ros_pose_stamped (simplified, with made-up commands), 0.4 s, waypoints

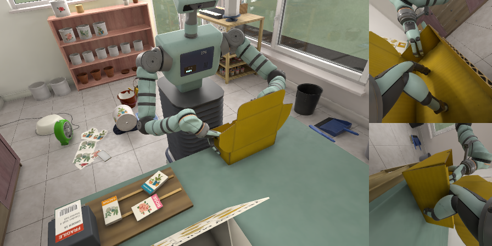R 531 -111 803, 52 2 -85, 1 100 3, 4, tips 12 33 103, 17 49 103, 0 50 106. L 513 38 793, 1 -2 -100, -24 97 -2, 81, tips 13 7 103, 18 -89 104, 6 -91 105. Base. Camera 1093 -465 1467, -75 28 -60, 41 91 -9
right_pose: {position: {x: 0.5310, y: -0.1112, z: 0.8034}, orientation: {x: 0.010, y: 0.962, z: 0.013, w: 0.271}}
right_gripper: {position: 0.0039}
right_thumb: {thumb_x: 0.0117, thumb_y: 0.0330, thumb_z: 0.1032}
right_index: {index_x: 0.0171, index_y: 0.0493, index_z: 0.1026}
right_middle: {middle_x: -0.0001, middle_y: 0.0496, middle_z: 0.1060}
left_pose: {position: {x: 0.5128, y: 0.0379, z: 0.7931}, orientation: {x: -0.120, y: 0.993, z: -0.010, w: 0.004}}
left_gripper: {position: 0.0806}
left_thumb: {thumb_x: 0.0129, thumb_y: 0.0070, thumb_z: 0.1027}
left_index: {index_x: 0.0180, index_y: -0.0889, index_z: 0.1043}
left_middle: {middle_x: 0.0057, middle_y: -0.0909, middle_z: 0.1050}
base: {forward: 0.0000, left: 0.0000, turn_left: 0.000}

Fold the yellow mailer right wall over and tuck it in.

right_pose: {position: {x: 0.5328, y: -0.1100, z: 0.7916}, orientation: {x: 0.011, y: 0.951, z: 0.015, w: 0.308}}
right_gripper: {position: 0.0000}
right_thumb: {thumb_x: 0.0114, thumb_y: 0.0344, thumb_z: 0.1027}
right_index: {index_x: 0.0172, index_y: 0.0494, index_z: 0.1028}
right_middle: {middle_x: 0.0015, middle_y: 0.0487, middle_z: 0.1055}
left_pose: {position: {x: 0.5126, y: 0.0386, z: 0.7837}, orientation: {x: -0.117, y: 0.993, z: -0.002, w: 0.000}}
left_thumb: {thumb_x: 0.0126, thumb_y: 0.0060, thumb_z: 0.1027}
left_index: {index_x: 0.0180, index_y: -0.0891, index_z: 0.1046}
left_middle: {middle_x: 0.0061, middle_y: -0.0858, middle_z: 0.1063}
